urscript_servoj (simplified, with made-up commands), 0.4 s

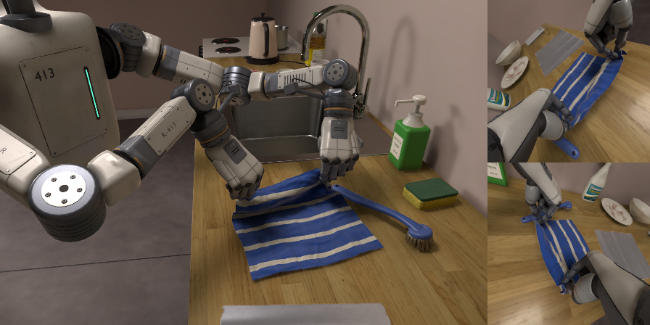R joints 66 0 -76 98 40 -98 93, 387 132 71, -18 17 -97, 98 -5 -20, 0, tips 9 44 121, 19 50 124, 6 45 62, -10 43 56, -22 42 51. L joints 54 39 -28 63 75 -93 -57, 511 272 64, -10 9 -99, -43 90 13, 0, tips 5 -46 120, 18 -49 124, 7 -45 63, -10 -43 56, -22 -42 51. Torso joints 631. Camera 691 -353 484, -45 73 -51, 86 51 -3
right: servoj([1.1519, -0.0024, -1.3333, 1.7019, 0.7054, -1.7171, 1.6220])
right: rq_move(255)
right: set_thumb([0.009, 0.044, 0.121])
right: set_index([0.019, 0.050, 0.124])
right: set_middle([0.006, 0.045, 0.062])
right: set_ring([-0.010, 0.043, 0.056])
right: set_little([-0.022, 0.042, 0.051])
left: servoj([0.9505, 0.6866, -0.4931, 1.0965, 1.3086, -1.6238, -0.9872])
left: rq_move(255)
left: set_thumb([0.005, -0.046, 0.120])
left: set_index([0.018, -0.049, 0.124])
left: set_middle([0.007, -0.045, 0.063])
left: set_ring([-0.010, -0.043, 0.056])
left: set_little([-0.022, -0.042, 0.051])
set_torso([0.631])

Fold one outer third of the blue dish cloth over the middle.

right: servoj([1.1082, 0.0787, -1.2868, 1.6395, 0.7412, -1.5929, 1.5229])
right: rq_move(254)
right: set_thumb([0.017, 0.057, 0.116])
right: set_index([0.020, 0.035, 0.116])
right: set_ring([-0.010, 0.042, 0.056])
left: servoj([1.0577, 0.5783, -0.5583, 0.8709, 1.2363, -1.5975, -1.0636])
left: set_thumb([0.017, -0.058, 0.116])
left: set_index([0.020, -0.035, 0.117])
left: set_middle([0.006, -0.045, 0.063])
left: set_ring([-0.011, -0.043, 0.056])
